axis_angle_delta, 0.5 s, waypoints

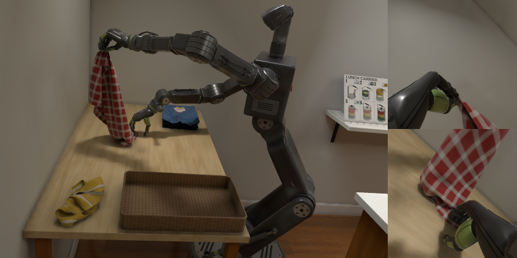R 598 57 15, -1 -1 -100, 90 43 -1, 41, tips 15 19 124, 21 75 125, 3 75 125, -12 75 122, -28 77 109. L 704 238 448, 74 -6 -67, -67 6 -74, 0, tips 15 -39 124, 22 -50 126, 6 -47 125, -12 -47 121, -28 -49 109. Base. Camera -30 1529 722, 22 -90 -38, -95 -28 13

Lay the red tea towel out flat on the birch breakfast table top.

right position: -1.6 -0.9 0.1; rotation: -0.44 0.90 -0.05 4.1; gripper: 4.0; thumb: 0.0 0.0 0.0; index: 0.0 0.0 0.0; middle: 0.1 0.0 0.0; ring: 0.0 0.1 0.0; little: 0.0 0.0 0.0
left position: 0.0 0.1 0.0; thumb: 0.4 -3.2 -1.6; index: -0.4 1.9 -0.9; middle: -0.1 0.9 -0.5; ring: 0.0 0.0 0.0; little: 0.0 -0.1 0.0
base: 0.0 0.0 0.0
